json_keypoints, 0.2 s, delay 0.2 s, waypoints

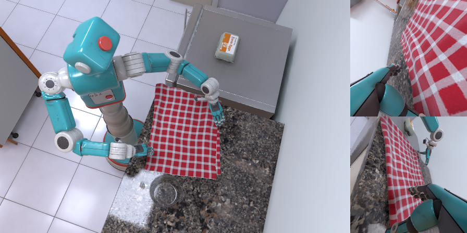R 324 102 979, 15 4 -99, -19 98 1, 63, tips 9 -8 81, 14 70 82, 3 70 83, -8 70 81, -18 69 67. L 228 459 934, 4 17 -98, -100 1 -3, 63, tips 10 25 70, 14 -87 70, 3 -88 71, -8 -88 69, -20 -83 54. Camera 614 129 2122, -34 12 -93, 27 96 3
{"right": {"points": [306.2, 96.9, 1097.5, 332.4, 61.3, 978.4, 316.5, 143.2, 979.7], "thumb": [9.5, -7.6, 81.1], "index": [13.7, 69.7, 82.0], "middle": [2.8, 69.5, 82.6], "ring": [-8.1, 70.0, 80.5], "little": [-18.2, 68.9, 67.4]}, "left": {"points": [224.2, 438.1, 1051.9, 186.8, 458.9, 932.3, 270.2, 458.1, 935.2], "thumb": [10.4, 24.5, 69.6], "index": [13.8, -86.9, 69.8], "middle": [2.6, -87.8, 70.6], "ring": [-8.3, -88.0, 68.5], "little": [-20.4, -83.0, 54.4]}}

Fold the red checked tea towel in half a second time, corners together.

{"right": {"points": [323.1, 140.6, 1080.0, 332.8, 99.9, 960.0, 330.1, 183.2, 960.5], "thumb": [9.5, -7.7, 81.1], "index": [13.6, 68.9, 82.0], "middle": [2.8, 69.7, 82.6], "ring": [-8.1, 70.2, 80.5], "little": [-18.0, 68.3, 68.1]}, "left": {"points": [200.2, 425.2, 1054.3, 159.5, 422.1, 934.0, 237.4, 451.8, 935.8], "thumb": [10.3, 24.7, 69.3], "index": [13.8, -87.0, 69.4], "middle": [2.6, -87.9, 70.2], "ring": [-8.2, -88.3, 68.4], "little": [-20.5, -82.4, 54.8]}}
